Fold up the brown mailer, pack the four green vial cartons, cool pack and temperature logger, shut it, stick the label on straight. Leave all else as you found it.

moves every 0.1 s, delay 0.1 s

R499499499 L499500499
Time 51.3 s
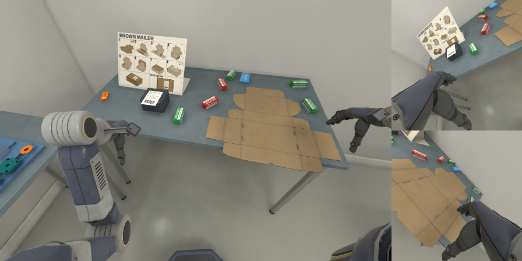C547 R622604343500600500493500600096t515488623i521606624m504606625r487607622l472604602e612603261 L444608331500600500507500400096t515512623i521394624m504394625r487393622l472396602e445625271 E497548

B501496497
B504487491
B508474482
B511462473
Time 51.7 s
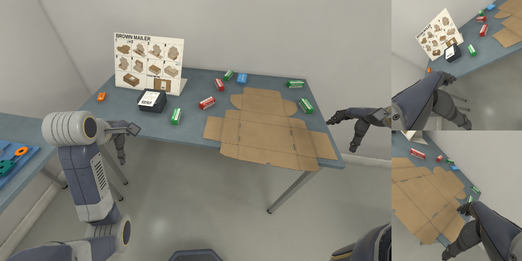C547 R623603343501600500493500600096t515488623i521606624m504606625r487607622l472604602e614603262 L444609331501600500507500400096t515512623i521394624m504394625r487393622l472396602e447625272 E497548

B514452466
B516446462
B516443459
B516443459
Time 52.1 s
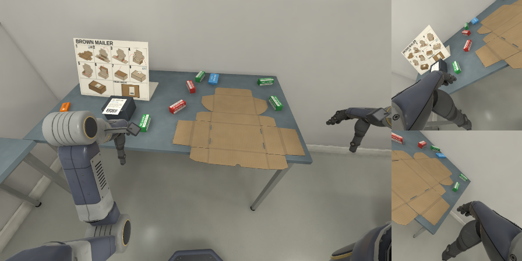C548 R622604343500600500493500600096t515488623i521606624m504606625r487607622l472604602e608602261 L444609331500600500507500400096t515512623i521394624m504394625r487393622l472396602e441625268 E497548

B515446462
B513453467
B510462473
B508474481
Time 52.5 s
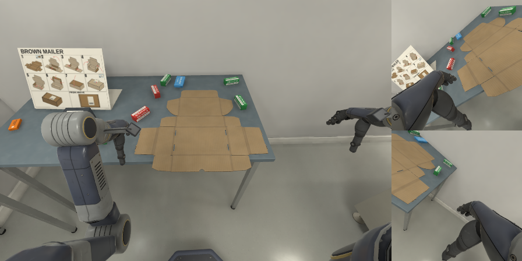C548 R621604342499600500493500600096t515488623i521606624m504606625r487607622l472604602e610603261 L443608330499600500507500400096t515512623i521394624m504394625r487393622l472396602e443625270 E497548

B504487490
hold
hold
hold
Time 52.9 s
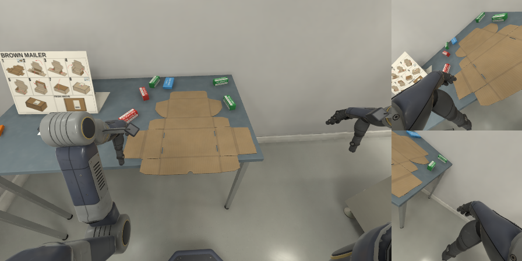C548 R621603343500600500493500600096t515488623i521606624m504606625r487607622l472604602e611603261 L443609331500600500507500400096t515512623i521394624m504394625r487393622l472396602e444625270 E497548

hold
hold
hold
hold
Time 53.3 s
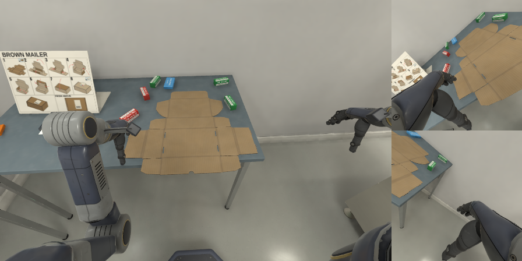C548 R622604343500600500493500600096t515488623i521606624m504606625r487607622l472604602e611603261 L444609331500600500507500400096t515512623i521394624m504394625r487393622l472396602e445625271 E497548

hold
hold
hold
E503503
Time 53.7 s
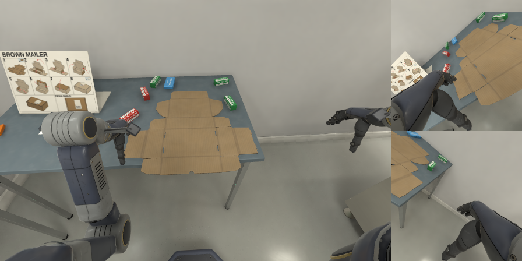C547 R622604343500600500493500600096t515488623i521606624m504606625r487607622l472604602e612603261 L444609331500600500507500400096t515512623i521394624m504394625r487393622l472396602e445625271 E497548

E510508
E513510
hold
hold
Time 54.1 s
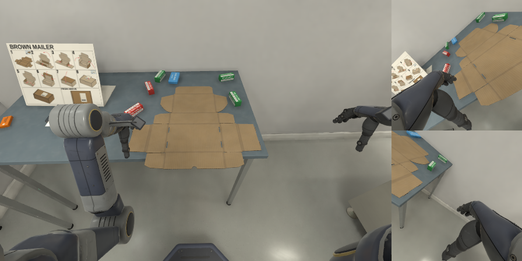C549 R626603339500600500497500600096t515488623i521606624m504606625r487607622l472604602e613602258 L447608333500600500503500400096t515512623i521394624m504394625r487393622l472396602e447624273 E499550

hold
hold
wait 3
R483506511499499500500t500506501i500494501m500493500r500493500l500495503
R466513523498498500500t500512501i500488501m500488500r500488500l500491505
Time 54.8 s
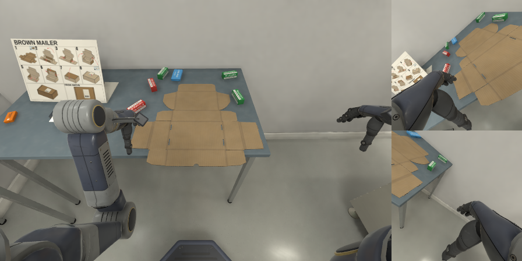C550 R627603338500600500498500600096t515488623i521605624m504606625r487606622l472604602e612602258 L448608334500600500502500400096t515512623i521394624m504394625r487393622l472396602e447624274 E500550

R459516529498497500500t500512501i500486501m500488500r500488500l501491504
R460515529499497499500t500512500i500489500m500488500r500488500l501490504
R460515527499497499500t500511500i500490500m500488500r500489500l500492503
R460515527499497500500t500509500i500496500m500498500r500494500 L499501502t500496501i500504501m500504500r500504500l500503502
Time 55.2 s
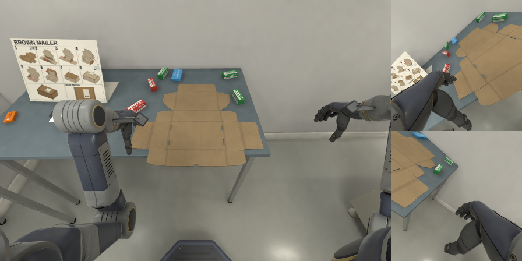C550 R609610350501600497494503600071t515504624i521589626m504590625r488590622l473592608e608605266 L448608334500600500502500400096t515512623i521394624m504394625r487393622l472396602e447624274 E500550

R461516527498497500500t500503500m500498500l500496501e492499520 L497509518499502500500t500489501i500512501m500512500r500512500l500509505
R461516527498497500500t500507500i500497500m500497500r500498500l500497500 L495517536497504500500t500489501i500514501m500512500r500512500
R461515528499497500500t501518498i500490499m500493499 L494521545497505500500t500487500i500511500m500512500r500512500l501509504
R460515528499497500500t500502500i500499500m500499500 L494521546498505500500t500488500i500510500m500512500r500512500l501510503
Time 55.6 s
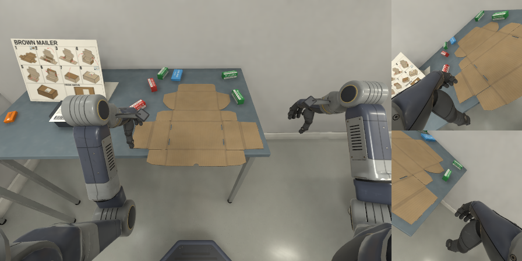C550 R592618362501600493489507599057t515513624i521584626m504585625r488585622l472586610e603604276 L447613345500600496498496400079t515501624i521408626m504406625r488405622l472404607e446622278 E500550

R461515527499498499500t500494500i500502500m500500501 L494521545498504500500t500496500i500502500m500501500r500507500l500506502
R461515526499498499500m500501500 L494521544498504500500t500484500i500509500m500505500r500505500l500505501
R461516527498497500500 L494521545498505500500t500498500i500501500m500501500
R461516527498497500500e483490527 L494521545498505500500t501486499i500507500m500506500
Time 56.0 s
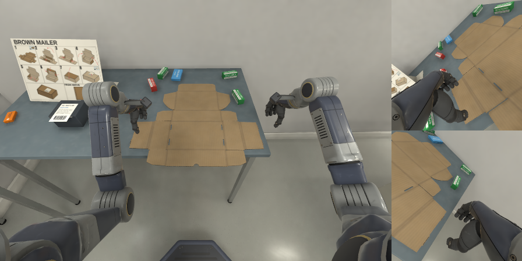C550 R575625374502600491485510598057t515511624i521583625m504583625r488584622l472586609e596602286 L444622364499600491491491401057t515487625i521417626m504413625r488415622l472413609e445617286 E500550

R462515527499497500500e482489526 L494521545498504501500t500504500i500499500m500503500
R464514525499498500500e480490524 L495520542499504501500m500502500
R478508515500499500500 L497512526500503500500
R493501504
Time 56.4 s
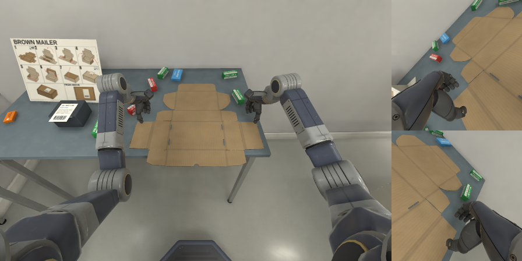C550 R560631384502599487482513597058t515511624i521583625m504583625r488584622l472586609e590598294 L442631381498599487485487402055t515487625i521417626m504417625r488416622l473414609e443610293 E500550

hold
hold
hold
hold
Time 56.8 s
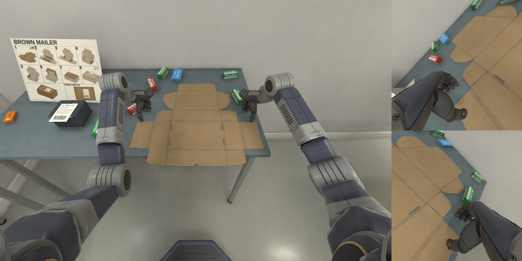C550 R558631386502599488481512598058t515511624i521583625m504583625r488584622l472586609e588598296 L442631384498599488484488402058t515490625i521417626m504417625r488416622l473414609e443609295 E500550

R500516499 L501516499
R501530497 L501530498
R501527497 L501527498
R500515497 L501515498
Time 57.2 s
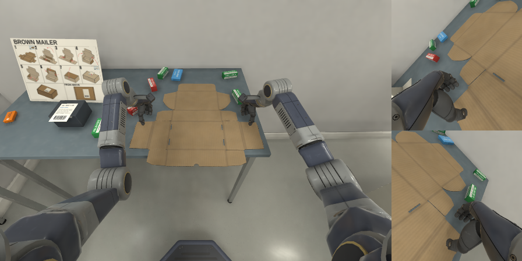C550 R559638385502599488481512597058t515511624i521583625m504583625r488584622l472586609e588601294 L442638383498599488484488402058t515490625i521417626m504417625r488416622l473414609e443611292 E500550

R495506493 L505506493
R491501487 L508502486
R492500480 L507500478
R496500475500499500500 L502500471500499500500
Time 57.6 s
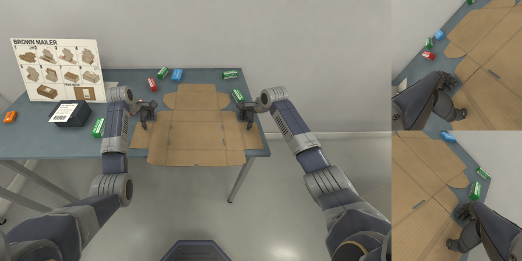C550 R557642383502599489481512598058t515511624i521583625m504583625r488584622l472586609e587604291 L444642381498599488484488402058t515490625i521416626m504417625r488416622l473414609e444614289 E500550

R498500473499498500500 L500500468499498500500
R499500472e505510482 L499500468
R499500472e505510481 L499500470
R499500474i500499500 L499500473i500502500
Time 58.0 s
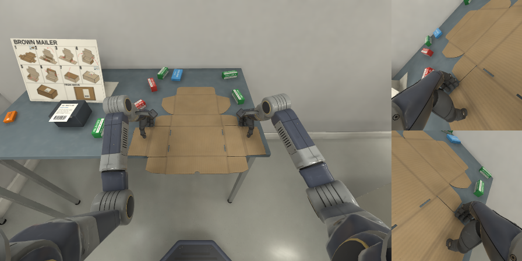C550 R556642370502599489480512597058t515511624i521584625m504583625r488584622l472586609e590611280 L445642366498599488486488402058t515490625i521416626m504417625r488416622l473414609e446622277 E500550

R499500480 L499500480i500502499
R500500487i500498500 L500500487
R500500494
L500500498500500500500
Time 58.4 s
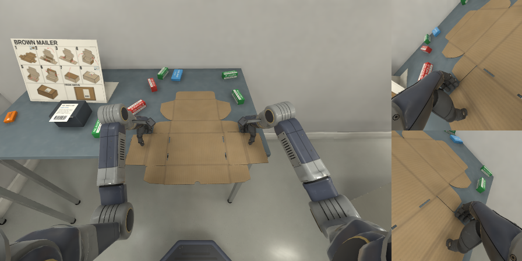C550 R556642363502599488480512597058t515510624i521584625m504583625r488584622l472586609e590614276 L445643359498599488486488402058t515490625i521417625m504417625r488416622l473414609e446625273 E500550

hold
Li500500501
hold
hold
R500498499 L500498499
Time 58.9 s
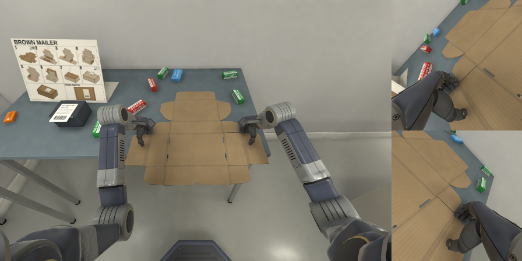C550 R556642363502599488480512597058t515510624i521584625m504583625r488584622l472586609e590614276 L445643359498599488486488402058t515490625i521417626m504417625r488416622l473414609e446625272 E500550

R500492499e501491500 L500492499e500491502
R500483499e500483500 L500483500e500482501
R500476499e500478501 L500476500i500499500e500477502
R499473499i500501500e501477502 L500473499e500477503
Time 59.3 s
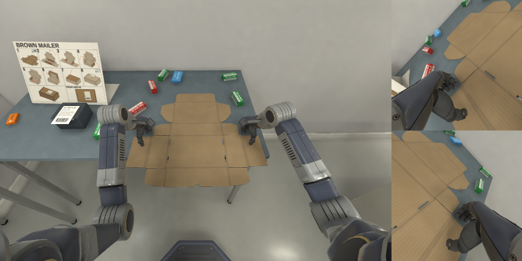C550 R556642363502599488480512597058t515510624i521582625m504583625r488584622l472586609e590614276 L445642359498599488486488402058t515490625i521417626m504417625r488416622l473414609e446625273 E500550

R499474499e501477502 L499474499e500478503
R500478499e500479501 L499478499e500479502
R500480499e500480500 L500480499e500480501
R500480499e500480500 L500480499e500480501
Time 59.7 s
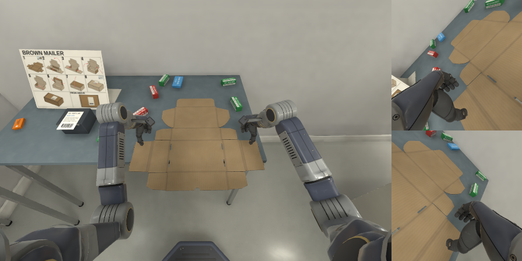C550 R556641363502599488480512597058t515510624i521583625m504583625r488584622l472586609e590615277 L445641359498599488486488402058t515490625i521416626m504417625r488416622l473414609e446625273 E500550

R500480499e500480500 L500481499e500480501
R500485499e499481499 L500485499e500481499
R499492499e499487498 L500492499e500487498
R499498499
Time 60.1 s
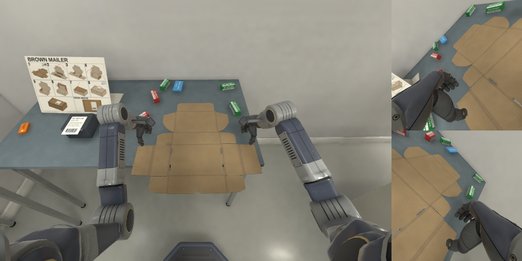C550 R556643363502599488480512597058t515510624i521583625m504583625r488584622l472586609e590614276 L445643359498599488486488402058t515490625i521416626m504417625r488416622l473414609e446625272 E500550

hold
hold
hold
hold
Re492505500
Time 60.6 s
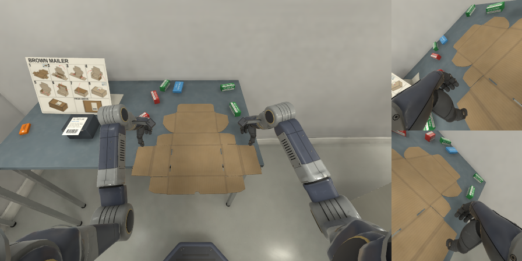C550 R556643363502599488480513597058t515510624i521583625m504583625r488584622l472586609e590614276 L445643359498599488486488402058t515490625i521416626m504417625r488416622l473414609e446625272 E500550

Re482511499
Re478512499
Re478511500
R500499499e478510500
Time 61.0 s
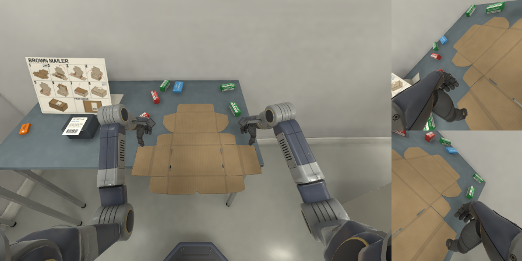C550 R556643363502599488480512597058t515510624i521583625m504583625r488584622l472586609e582619275 L445643359498599488486488402058t515490625i521416626m504417625r488416622l473414609e446625272 E500550

Re478508500
Re479507501
Re480506501
Re480505501
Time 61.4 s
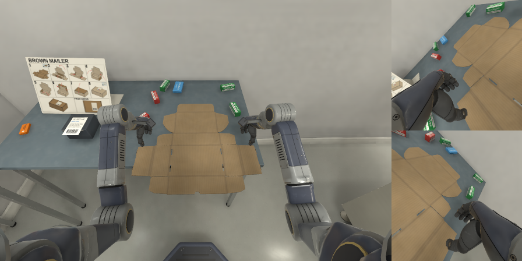C550 R556642363502599488480512597058t515510624i521583625m504583625r488584622l472586609e574622275 L445643359498599488486488402058t515490625i521416626m504417625r488416622l473414609e446625272 E500550

Re483503501
hold
hold
hold
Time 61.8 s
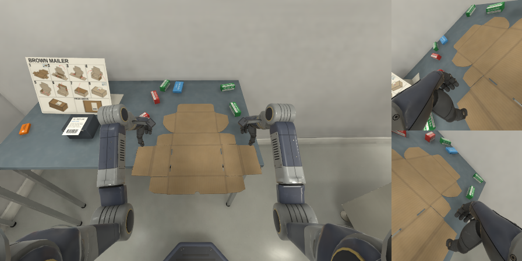C550 R556643363502599488480513597058t515510624i521583625m504583625r488584622l472586609e568623275 L445643359498599488486488402058t515490625i521416626m504417625r488416622l473414609e446625272 E500550

R490487495502499500500 L499483499509506496500t500496500i500504500m500505500r500505500l500504500
R479478490503498500500 L499471501517512492500
R467490484503498501500 L498483512520513490500t500496500i500505500m500505500r500505500l500503500
R459508481502498501500 L499504524521514490500t500500499i500501500m500501500r500503500l500503500
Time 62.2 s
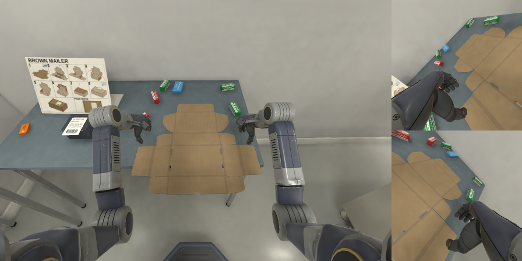C550 R552638361502599490478510597058t515510624i521583625m504583625r488584622l472586609e567623275 L445636360503600501477501403052t515487625i521419626m504420625r488419622l473417610e445626270 E500550

R455518480502498501500 L499517529521514490500t500493499i500504499m500502499
R455519481503498500500 L499523529521513490500t500498500i500502500m500501500
R455519480503498500500 L500528525521513490500t500494500i500504500m500502500
R455519479503498501500 L501531520521513490500t500501500i500499500m500500501
